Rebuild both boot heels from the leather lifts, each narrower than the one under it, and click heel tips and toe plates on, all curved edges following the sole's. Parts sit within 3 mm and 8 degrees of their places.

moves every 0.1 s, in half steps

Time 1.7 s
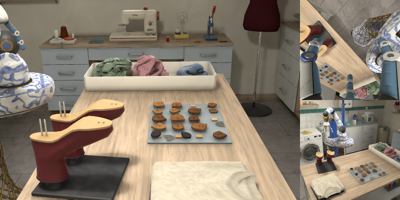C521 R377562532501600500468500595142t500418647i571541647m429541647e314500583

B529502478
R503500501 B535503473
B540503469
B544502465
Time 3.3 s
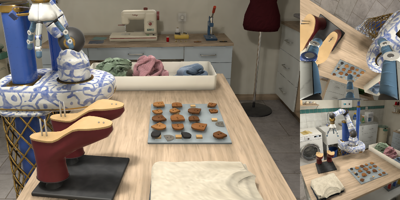C521 R414562538500600500503500600142t500418647i571541647m429541647e372500609

hold
hold
hold
hold
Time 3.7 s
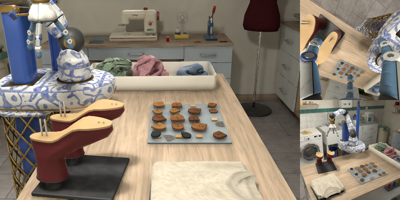C521 R413562538501600500503500600142t500418647i571541647m429541647e372500609

hold
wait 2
R503498500t500503500i497499500m503498500
Rt500509500i493496500m507496500
Rt500512500i490494500m510494500
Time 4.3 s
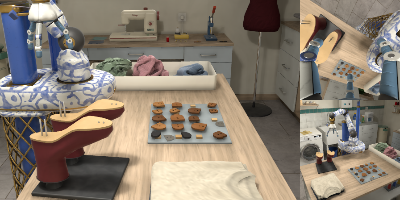C521 R414562538501600500503500600140t500422647i567539647m433539647e372500608

Rt500510500i491494500m509495500
Rt500508500i491495500m509495500
Rt500506500i491495500m509495500
Rt500505500i491495500m509495500
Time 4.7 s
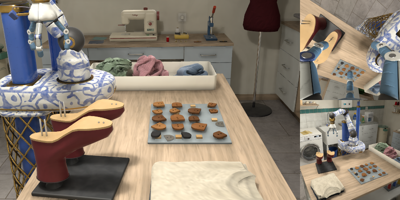C521 R414562538501600500503500600113t500434647i556532647m444532647e372500608

R506498499500502500500t500506500i491495500m509495500
R515494497497506500500t500507500i491495500m509495500
R532486494492512501500t500508500i491494500m509494500
R549478495488522503500t500508500i490494500m510494500
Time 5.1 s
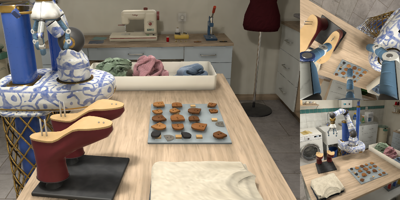C521 R417560537500600497508503600092t500442647i545526647m455526647e375498609

R570476493484528501500t500508500i490494500m510494500
R590476494480534500500t500508500i496498500m504498500
R611478497480540497500t500508500i496498500m504498500
R629488503478542493500t500509500
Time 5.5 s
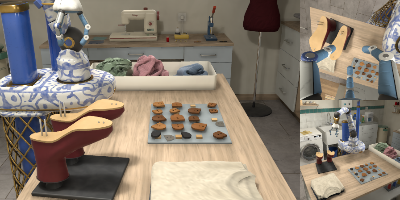C521 R437555536497599484533517593073t500452647i537521647m463521647e390491611

R646502510477544490500t500504499i491495498m509495498
R660520521481548485500i499499500m501499500
R670542531485550481500t500502500
R672568545489550479500
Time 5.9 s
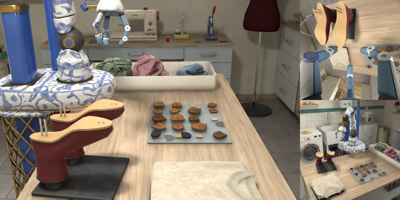C521 R471559540497595470566524571064t500457646i534519647m466519647e414487612

R665592561494550478500
R655614573501552476500e626520500
R640632584507554475500e616530493
R618644593513554477500e610538491
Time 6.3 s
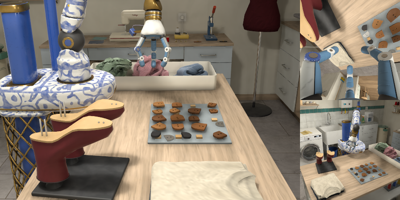C521 R502579552499595470589515543065t500459647i535520647m465520647e443491613

R596650601517554481500e603544490
R573648606521556483500e591548489
R553640606521554486500e581550489
R535626599520550490500e570550488
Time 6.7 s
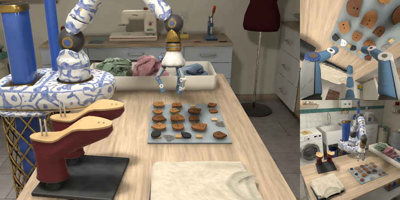C521 R522612575500598482600500503065t500459647i535520647m465520647e465502611

R522610593520546493500e557548488
R512590580519540495500e545542487
R506570565515534497500e534534488
R502548547511526498500e523526490
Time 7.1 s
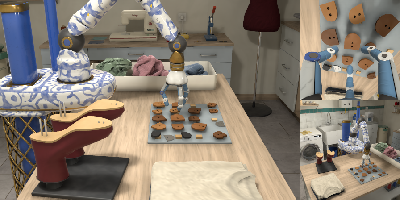C521 R527635594500600495595499470065t500459647i535520647m465520647e477512609

R501528528508514499500
R500512513
R499502504503502500500
hold
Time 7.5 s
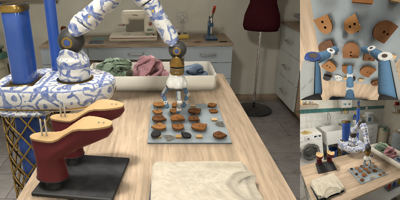C521 R527641600500600500592500460065t500459647i535520647m465520647e478514609

hold
R501510496
R502522494498498499500
R505536494
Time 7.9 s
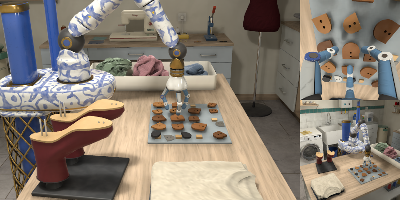C521 R527643599500600500592500461065t500459647i535520647m465520647e480516608

R504544495498500499500
R502536497
R501522498t500503500i497499500m503498500
R500510500t500505500i495497500m505497500
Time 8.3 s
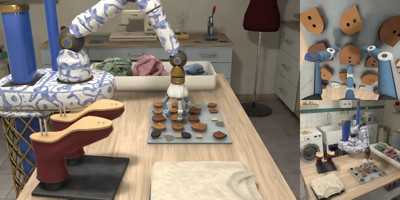C521 R528651599500600499592499461064t500459647i535520647m465520647e484521608

R498504499t500505500
Rt500506500i495497500m505498500
Rt500504499i495497498m505497498
Rt500508497i488494496m511494496
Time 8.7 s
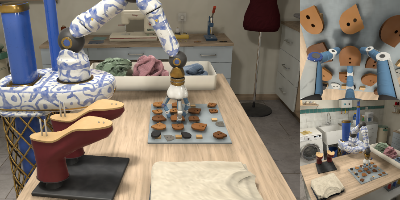C521 R528651598501600499592499461055t500464647i531518647m469518647e484521607

Rt500513495i482490493m517490493
R500498500t500514496m517490494
R500484500
R498466499
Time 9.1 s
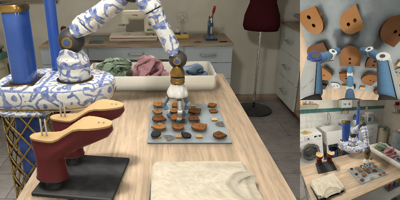C521 R528650598501600499592499461053t500465646i530517646m470517646e483520608

R486440489500494500500
R474418475500486500500
R457412457500478500500
R442418444500470500500
